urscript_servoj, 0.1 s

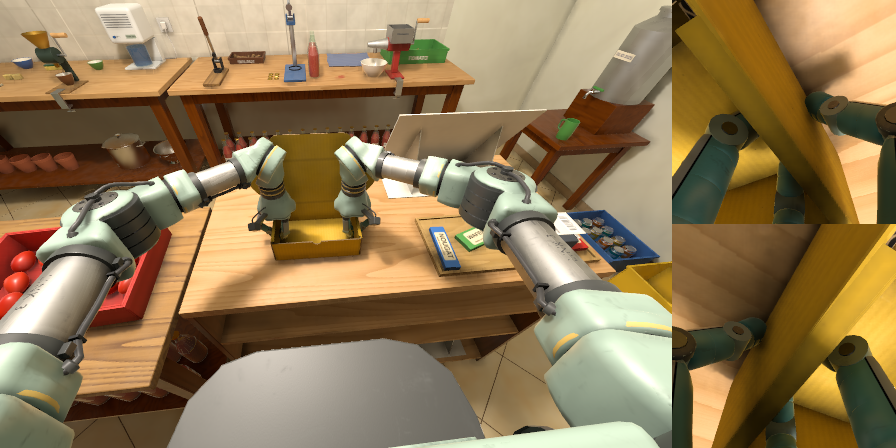R joints 79 18 -89 71 -131 102 113, 584 -96 868, -1 0 -100, 3 100 0, 5, tips 0 -22 143, 6 -3 145, -3 -2 145. L joints 78 18 -85 71 -134 105 110, 585 97 874, -1 0 -100, -1 100 0, 9, tips 0 24 143, 4 5 146, -5 5 146. Torso joints 381. Base. Camera 108 -7 1415, 68 -7 -73, -9 -100 0
servoj([1.3797, 0.3131, -1.5463, 1.2422, -2.2899, 1.7863, 1.9807]) # right
rq_move(246) # right
set_thumb([0.000, -0.022, 0.143]) # right
set_index([0.006, -0.003, 0.145]) # right
set_middle([-0.003, -0.002, 0.145]) # right
servoj([1.3617, 0.3147, -1.4879, 1.2417, -2.3425, 1.8399, 1.9244]) # left
rq_move(239) # left
set_thumb([0.000, 0.024, 0.143]) # left
set_index([0.004, 0.005, 0.146]) # left
set_middle([-0.005, 0.005, 0.146]) # left
set_torso([0.381])
set_base([0.000, 0.000, 0.0000])

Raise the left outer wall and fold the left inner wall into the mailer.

servoj([1.3798, 0.3044, -1.5466, 1.2239, -2.2906, 1.7804, 1.9730]) # right
rq_move(196) # right
set_thumb([0.000, 0.000, 0.131]) # right
set_index([-0.031, -0.018, 0.110]) # right
set_middle([0.032, -0.018, 0.110]) # right
servoj([1.3634, 0.3086, -1.4904, 1.2231, -2.3439, 1.8352, 1.9153]) # left
rq_move(186) # left
set_thumb([0.000, 0.001, 0.131]) # left
set_index([-0.035, 0.020, 0.108]) # left
set_middle([0.035, 0.020, 0.108]) # left
set_base([0.000, 0.000, -0.0002])
